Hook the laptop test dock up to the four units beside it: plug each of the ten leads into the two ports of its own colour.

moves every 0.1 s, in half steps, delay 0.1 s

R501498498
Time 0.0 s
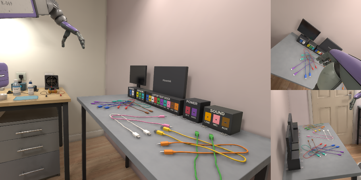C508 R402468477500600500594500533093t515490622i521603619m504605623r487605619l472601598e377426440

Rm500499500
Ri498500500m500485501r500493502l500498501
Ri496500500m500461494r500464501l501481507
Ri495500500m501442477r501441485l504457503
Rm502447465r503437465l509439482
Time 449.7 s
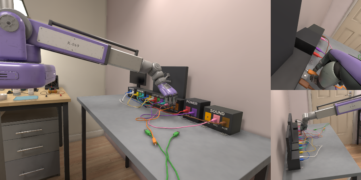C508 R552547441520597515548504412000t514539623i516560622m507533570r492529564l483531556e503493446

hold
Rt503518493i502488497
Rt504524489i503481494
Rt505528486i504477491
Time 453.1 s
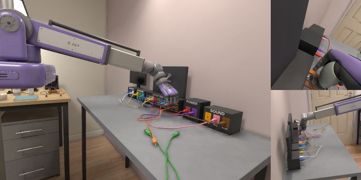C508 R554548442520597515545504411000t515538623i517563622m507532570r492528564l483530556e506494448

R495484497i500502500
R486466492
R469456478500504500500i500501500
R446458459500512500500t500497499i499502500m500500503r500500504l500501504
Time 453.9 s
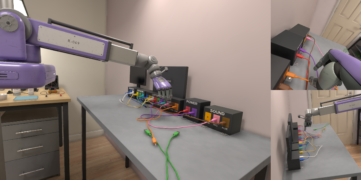C508 R542538432522597511529504404004t515532622i516568623m507533578r492529572l482531563e497486443

R475504446499540502500i500498500m499503508r500501503l500500505
R476502447499540502500i500497500r500501502l500501502
R476502447500540500500l500501502
R475502449502540501500
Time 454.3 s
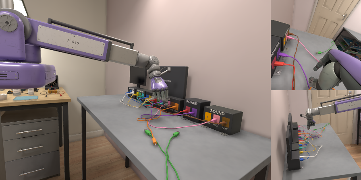C508 R537539421524597504501504400005t515531622i516566623m506536586r492531577l482532569e498486438

R475502449501540503500
R478502448499540502500
R478502448499540502500
R477502450500540500500
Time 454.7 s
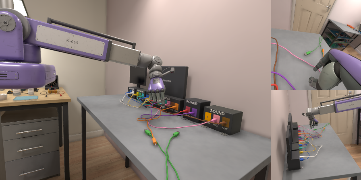C508 R532540410524597498474505404005t515531622i516565623m506536587r492531578l482532570e500486433

R477502450500540500500
R475502449501540503500
R476502447501540503500
R478504448502540501500
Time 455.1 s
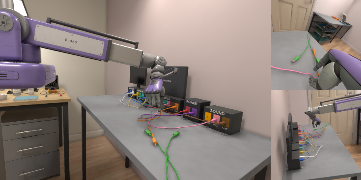C508 R528540400522597492448505415005t515531622i516565623m506536587r492531578l482532570e503487425

R478508448500540500500
R478510448499540502500
R477510450499540502500
R478512448502540501500
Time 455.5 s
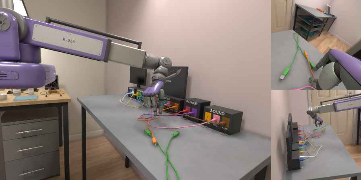C508 R523542390519597486426505433005t515531622i516565623m506536587r492531578l482532570e507488416

R476514447502540501500
R478516448502538501500
R479516451500538500500
R481516455500534500500
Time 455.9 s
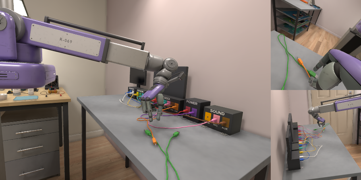C508 R518545379514598483410505456005t515531622i516565623m506536587r492531578l482532570e510491404

R483512463500528500500
R486508473499522502500
R490504482499514502500
R496502491
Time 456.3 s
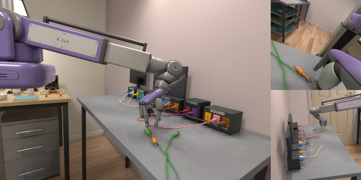C508 R515548373510597480404505473005t515531622i516565623m506536587r492531578l482532570e511493394

hold
hold
hold
R502506489501504498500
R506512475501508498500
